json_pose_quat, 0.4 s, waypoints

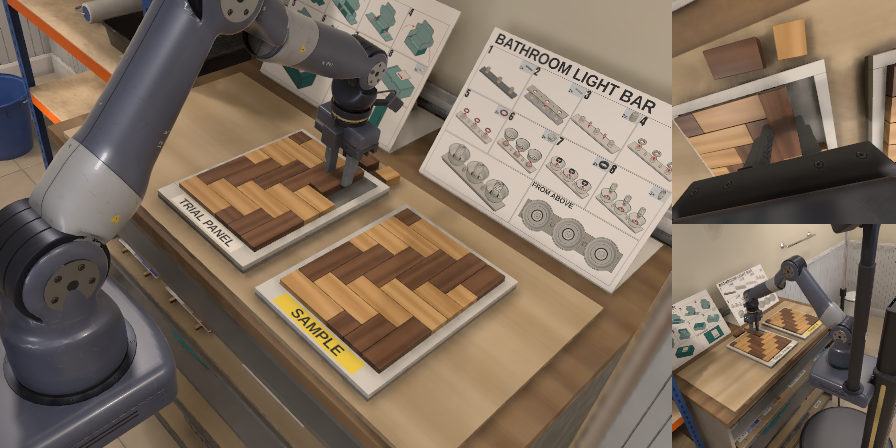R 598 52 54, 0 9 -100, -1 -100 -9, 34. Base. Camera -104 -591 741, 56 51 -65, 72 -69 8
{"arm": {"position": [0.598, 0.052, 0.054], "rotation": [0.043, -0.999, 0.003, 0.001], "gripper": 0.034}, "base": [0.000, 0.000, 0.000]}

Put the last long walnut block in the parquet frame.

{"arm": {"position": [0.597, 0.053, 0.049], "gripper": 0.001}}
